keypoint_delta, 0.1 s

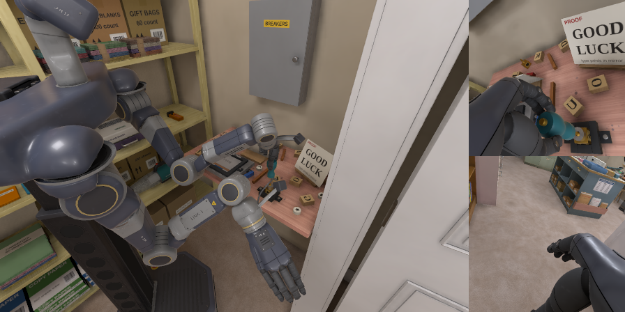R 106 539 272, 34 94 -2, 33 -14 -93, 96, tips 15 -12 123, 21 106 124, 4 106 125, -13 107 122, -28 104 102. L 123 502 654, 1 100 0, -30 0 -95, 30, tips 16 -23 124, 24 -68 125, 6 -68 125, -10 -43 56, -22 -42 51. Base. Camera 672, -2 58 82, 100 4 0

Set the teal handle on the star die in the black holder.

R500500500500500500500500500 L500506501503499514494499486t503474492i498514496m500511496r500500500l500500500 B500500500
